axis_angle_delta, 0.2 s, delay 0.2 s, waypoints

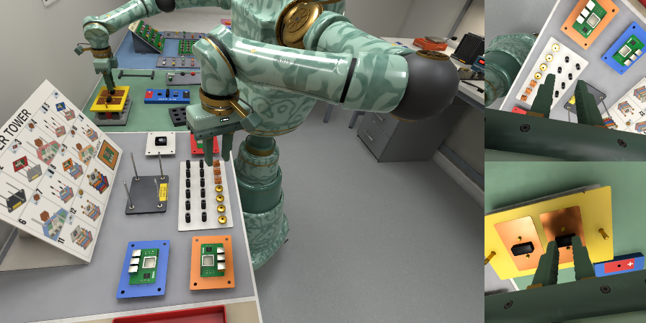R 552 -307 968, -1 -1 -100, -15 -99 1, 19. L 292 391 1125, 0 -1 -100, 98 19 0, 28. Base. Camera 407 806 1488, -29 -70 -65, -95 31 9

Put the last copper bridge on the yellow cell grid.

right position: 0.0 0.0 -0.5; gripper: 2.0
left position: 0.0 0.0 0.0; rotation: -0.99 0.10 -0.11 0.6
base: 0.0 0.0 0.0
